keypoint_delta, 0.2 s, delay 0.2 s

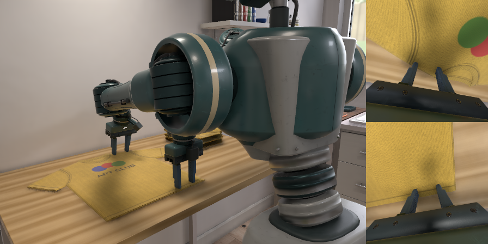R -3 370 791, 0 100 0, 75 0 66, 45. L -256 368 1082, -15 98 16, -75 0 -66, 46. Base. Camera 1186, -1 23 97, 100 2 0

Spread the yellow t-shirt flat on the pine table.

R500501500 L499502500503500503496500497 B500500500
